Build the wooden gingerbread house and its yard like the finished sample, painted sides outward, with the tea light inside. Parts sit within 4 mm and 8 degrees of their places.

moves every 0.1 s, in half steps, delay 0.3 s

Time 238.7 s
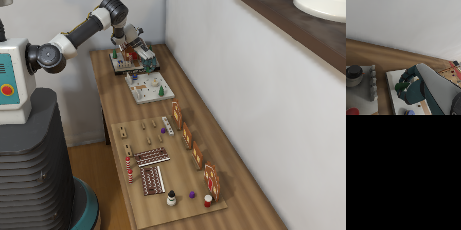C537 R476728648502600496591497459015t515531624i524561625m506561625r490543556l478542551e443629595

R498500498
R498502496
R500502496
R500504498
R498504498
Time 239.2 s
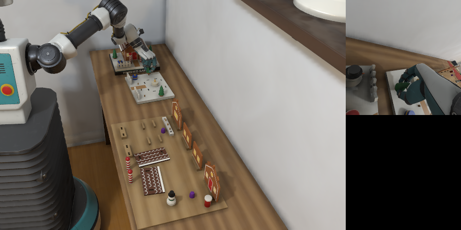C537 R476728648501600494591497458015t515531624i524561625m506561625r490543556l478542551e442629597

R498496498
Rt501511497i499495499m500496499
hold
hold
Ri499494498
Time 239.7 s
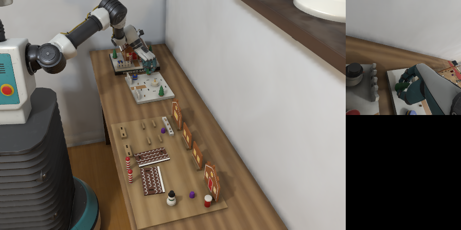C537 R476730648501600494591497458015t515531624i524561625m506561625r490543556l478542551e441630597

hold
Rt500510497i499495498
R498498496t500508498m500497499
R498502496500500498500
R498506496t501508498
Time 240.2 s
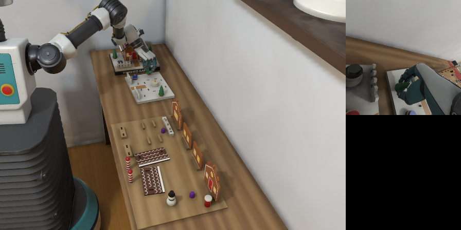C537 R476729648501600495591497458015t515531624i524561625m506561626r490543556l478542551e441630597

R498508498498498498500t502509498
R498506498i499496499
R498504496498500498500t502510497
R498502496t501509498
R498502496
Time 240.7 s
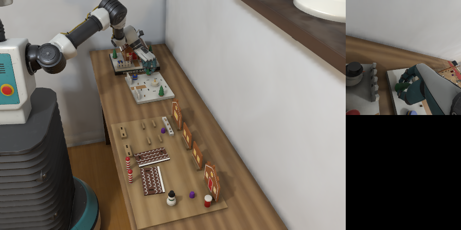C537 R476731648502600494591496459015t515531624i524561625m506561626r490543556l478542551e441630598

Rt501511497i499494498m500496498
R498496498t501513496m500495498
R498496496
Ri499494498
hold
Rt502513496
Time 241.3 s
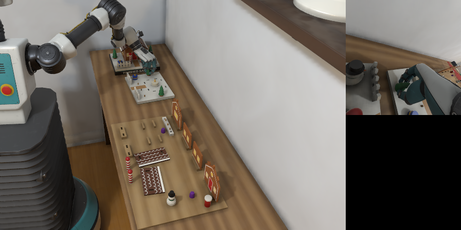C537 R476731648503600493591495459015t515531624i524561625m506561625r490543556l478542551e440631599

hold
Rt501508498i499496499m500497499
Rt500502500i500499500m500499500
Rt500498500i500501500m500502500
Rt500497500i500504500m500504500
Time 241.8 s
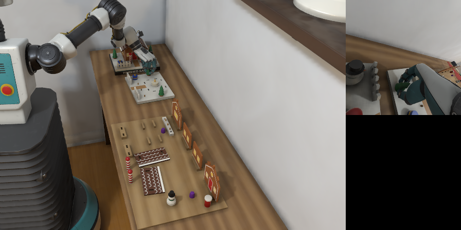C537 R476731648503600493591495459015t515532624i524561625m506561626r490543556l478542551e440631599

Rt500497500i500504500m500505500
Rm500503500
Ri500500499
Ri499500500m500502500r500498502l500499501
R498492498t500495500i500505501m500506500r500499504l500498505
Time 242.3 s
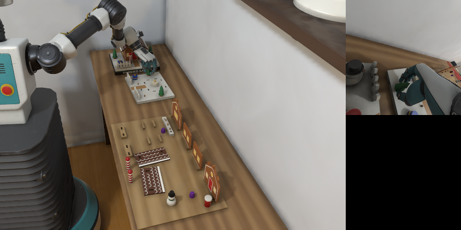C537 R476732648502600493591495459023t515528624i524565625m506566626r490543556l478542551e440631599

R498486498i500506501m500505500r500499503l500499504
R500474496r500499506l501498504
R500456494502502500500l501499504
R504436492502506500500t500493500i500507500m500507500r500499504l501500504
R509418484500512500500r500500502
R515408477500518500500r500500502
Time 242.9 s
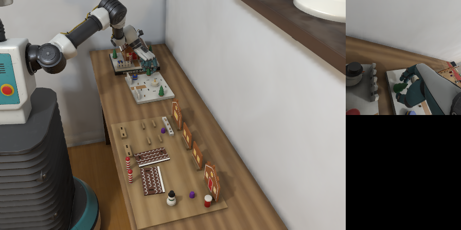C537 R476729648503600493591495459033t515523624i524571625m506571626r490540562l478539556e441630598

R522406467502526500500l500500501
R528410462502532502500
R528420462500532502500
R524432467500528500500
R515452475500520498500
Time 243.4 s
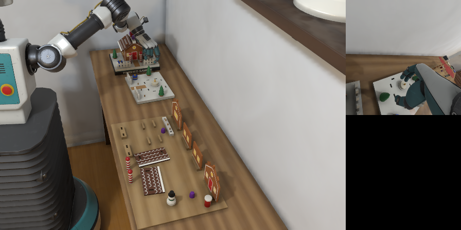C537 R480708643501600495584496445047t515516624i524577625m506578626r490540566l479539560e446623588

R509468482500514500500
hold
R500492496
hold
hold
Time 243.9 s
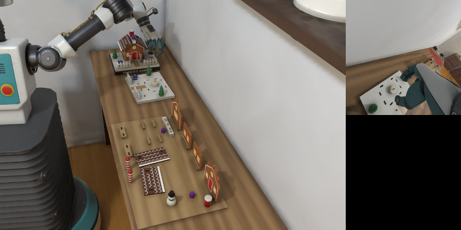C537 R485696637499600495572497431047t515516624i524577625m506578626r490540566l479539560e449621580

B500500499
B499500493
B498500483
B496501472
B495501462
B493501452
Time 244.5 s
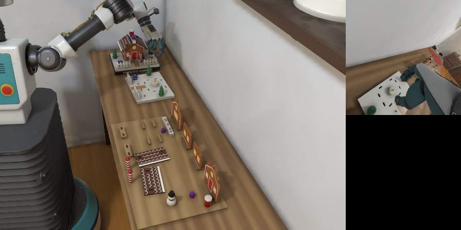C537 R487696635500600495571497430047t515516624i524577625m506578626r490540566l479539560e450621580

B492501443
B491502436
B491502429
B490502424
B489502421
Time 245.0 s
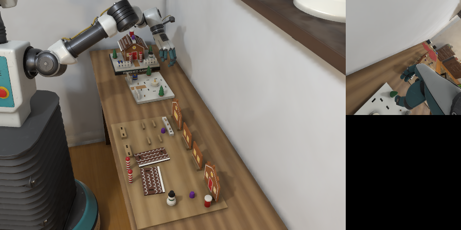C537 R503696606499600495558497419047t515516624i524577625m506578626r490540566l479539560e457621560

B489502418
B489502419
B489502418
B489502422
B490502426
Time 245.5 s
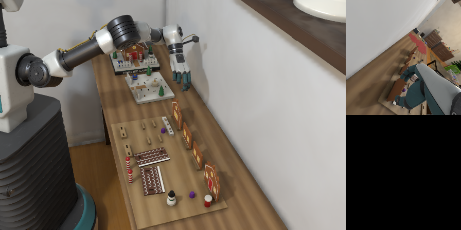C537 R520696552497600496533497406047t515516624i524577625m506578626r490540566l479539560e462621522

B491502432
B492502438
B493501446
B494501454
B495501465
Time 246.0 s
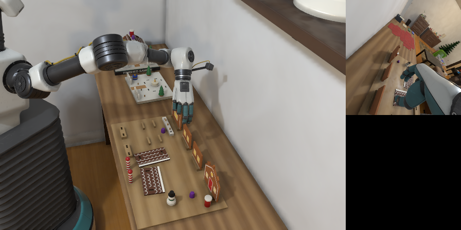C537 R520696498496600497506497400047t515516624i524577625m506578626r490540566l479539560e456621484

B496501475
B498500487
hold
hold
hold
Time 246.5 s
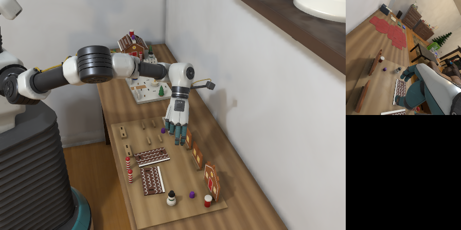C537 R515696471496600497492497400047t515516624i524577625m506578626r490540566l479539560e449621464

hold
hold
R494498494500504500500
R495504488500510500500
R493510476500518498500
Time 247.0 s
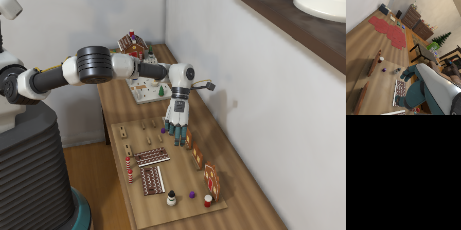C537 R515696471496600497492497400047t515516624i524577625m506578626r490540566l479539560e448621463

R492514463500526498500
R489520453500534498500
R487524449502540498500
R487526447500542498500
R487524445500542498500
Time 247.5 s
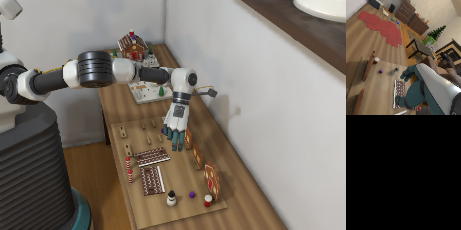C537 R514699465496600498478497402047t515516624i524577625m506578626r490540566l479539560e449624461

R487524445500542498500
R487524445500542498500
R487524445500542498500
R487524447500540498500
R485526447500540498500
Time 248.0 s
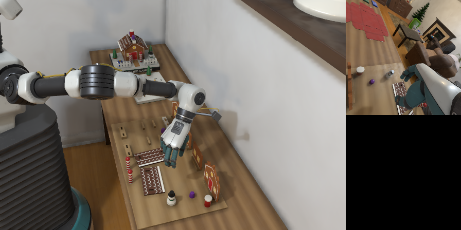C537 R512706452497600500445499416047t515516624i524577625m506578626r490540566l479539560e451631456

R485524447498540498500
R487524451498538498500
R488522459498532498500
R490520471500522498500
R491518481500514498500
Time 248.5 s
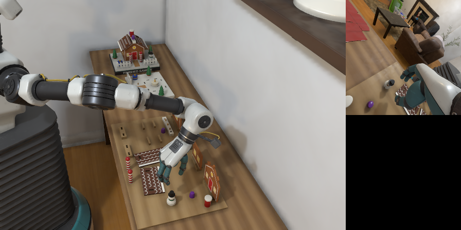C537 R510713439499600501419500441047t515516624i524577625m506578626r490540566l479539560e452639454

R490512491
R492506498
R492500500500500500500
hold
hold
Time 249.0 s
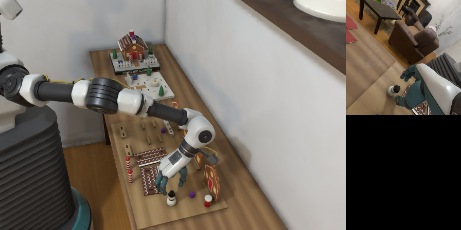C537 R509719433500600501412500453047t515516624i524577625m506578626r490540566l479539560e455643456

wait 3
R492494502
hold
hold
R492496500
hold
hold
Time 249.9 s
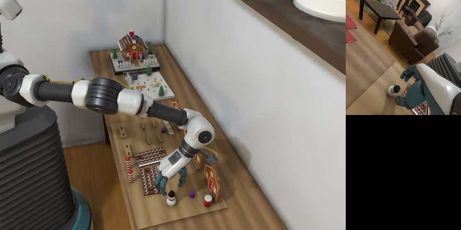C537 R509719433500600500412500453047t515516624i524577625m506578626r490540566l479539560e455643456

R496490502500496500500
R498486506500490500500
R503480512500482500500
R507478516500474500500
R513472519498466498500
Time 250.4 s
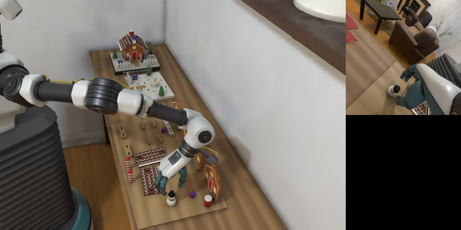C537 R509719433500600500412500452047t515516624i524577625m506578626r490540566l479539560e454643456

R515470521500462498500
R517472523500460500500
R519478523500460500500
R519486525500458500500
R517492523500458500500
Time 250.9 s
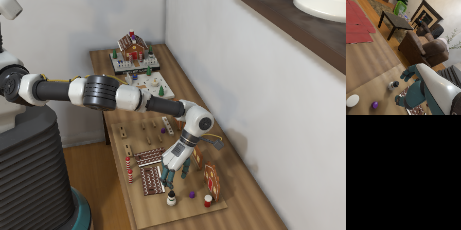C537 R513714438500600500428500431047t515516624i524577625m506578626r490540566l479539560e453640454

R515494521500462500500
R513494517500468498500
R509496513500478498500
R504496508500486498500
R500496504500492500500
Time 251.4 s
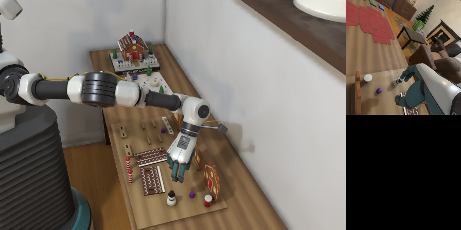C537 R518711444500600500455500411047t515516624i524577625m506578626r490540566l479539560e452637454

hold
hold
hold
hold
hold
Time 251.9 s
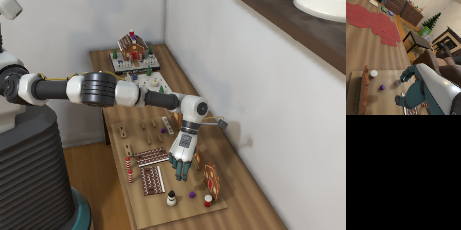C537 R520712445500600500464500407047t515516624i524577625m506578626r490540566l479539560e452637454

R496496498
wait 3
B501503495
B505511481
B509521463
B512527452
B512527453
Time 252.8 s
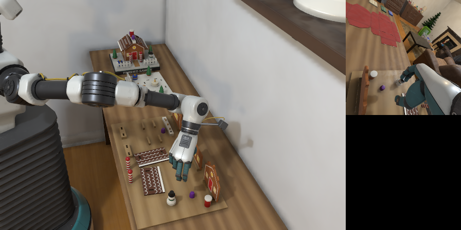C537 R520712444500600500464500407047t515516624i524577625m506578626r490540566l479539560e451637454

B510521464
B505510483
hold
hold
hold
